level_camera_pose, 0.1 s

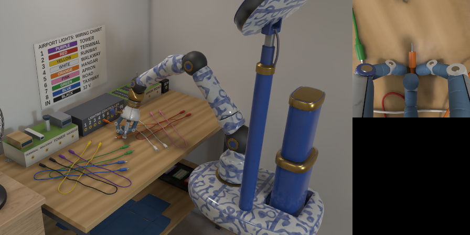R -198 960 1628, -24 95 -21, 0 21 98, 21, tips 0 -17 133, 15 9 133, 18 -10 95. Base. Camera 960, 2 46 89, 100 -4 0
R451740657476595479500521598021t500500500i500500500m500500500 B500500500

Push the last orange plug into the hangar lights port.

R451740657476595479500521598020t500502502i498499501
